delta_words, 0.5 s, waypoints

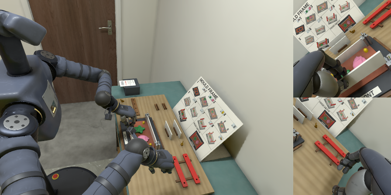R 95 663 397, 0 100 1, 91 -1 42, 33, tips 15 23 125, 24 71 126, 6 71 126, -10 41 66, -22 39 59. L -39 722 673, 11 99 3, -98 11 -18, 0, tips 15 -40 124, 23 -53 125, 5 -52 125, -10 -44 56, -20 -37 58. Base. Camera 847, 4 62 79, 100 -7 0

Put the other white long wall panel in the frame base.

R right 0 open 1t500500500i499501500r500500500l500500500 L down 4t505464480i496518491m499519488r500501500l501500500 B500500500
